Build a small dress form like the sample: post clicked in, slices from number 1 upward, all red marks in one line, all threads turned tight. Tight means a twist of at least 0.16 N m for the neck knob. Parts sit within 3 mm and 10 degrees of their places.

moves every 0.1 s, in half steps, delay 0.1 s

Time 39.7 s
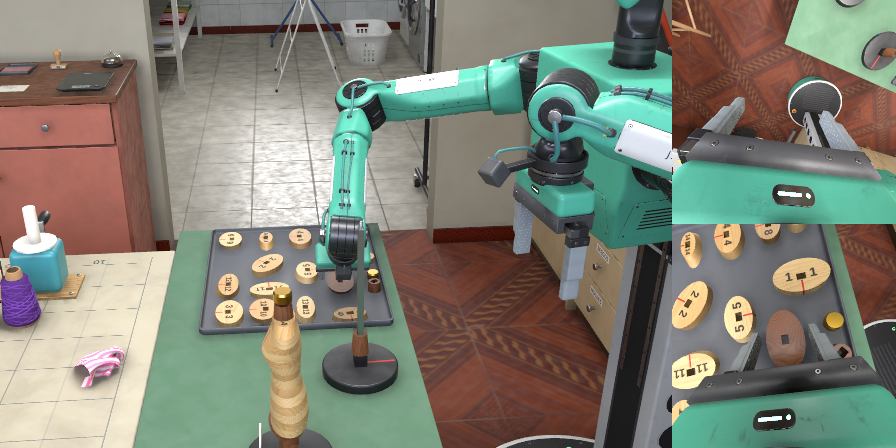C526 R500723631495576565600500507069e514641680 L563628468500600500475500597110e647596434

hold
hold
hold
R500498502498500500471
hold
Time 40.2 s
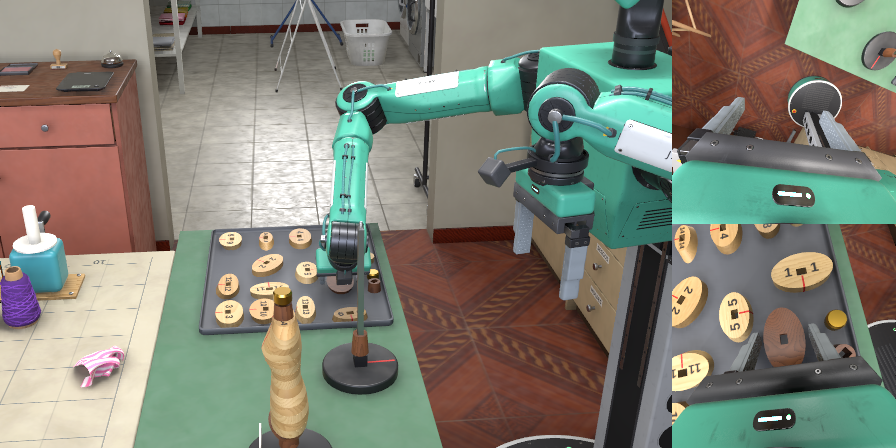C526 R500725631495576565600500508069e514642680 L563628468500600500475500597110e647596434

hold
hold
hold
hold
R502468502
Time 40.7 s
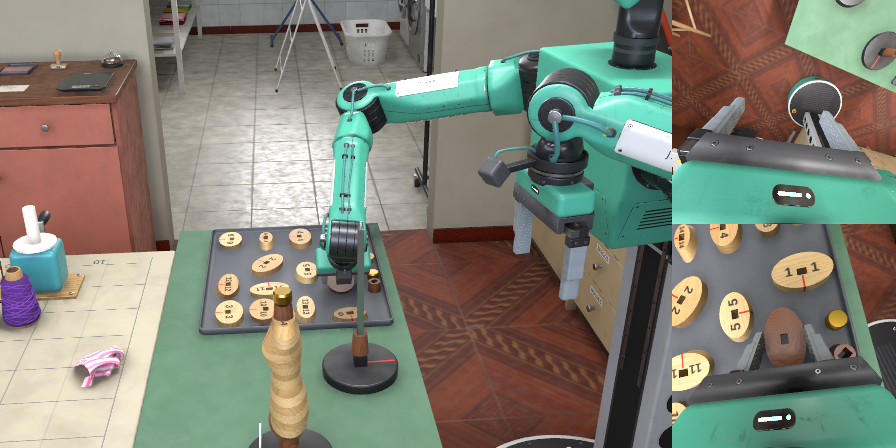C526 R500724631495577564600500508058e514642680 L563628468500600500475500597110e647596434

R500434500500496500500e495462508
R498400498500486500500e493438515
R498388498502472500500e491412509
R496388496502458500500e493402509
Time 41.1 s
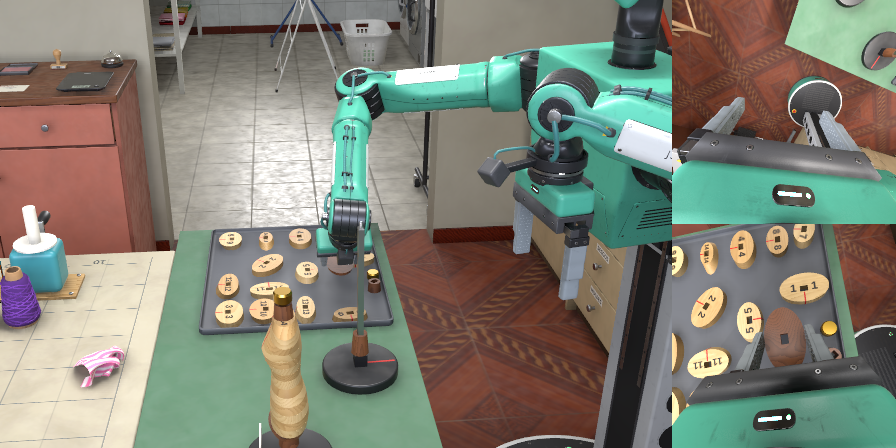C526 R500710631490577563599500515058e513635682 L563628468500600500475500597110e647596434

R496400496500450500500e501416514 Le496498500
R496410496500448500500e508432523
R494410495500448500500 Le498490500
R496416494502446500500e516442529
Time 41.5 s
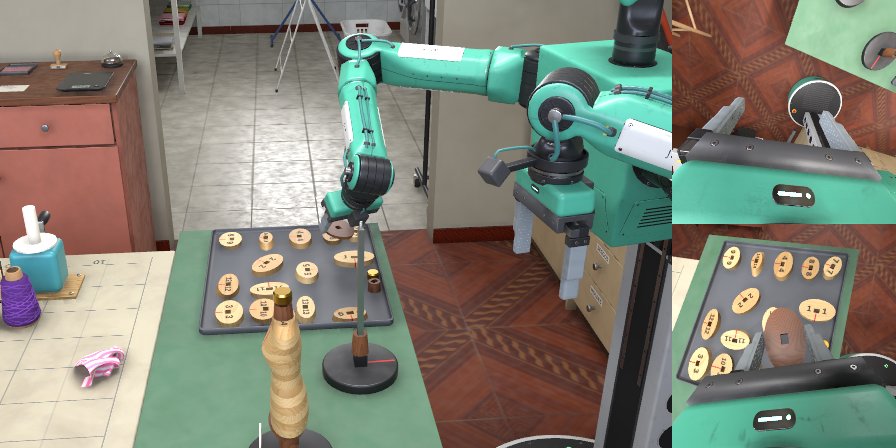C526 R499689630469577556587500549058e513617686 L563627468500600500475500597110e647596434

R495416492502446500500e521444532
R493412489500446500500e525438538
R497418486500448500500
R499422484500446500500
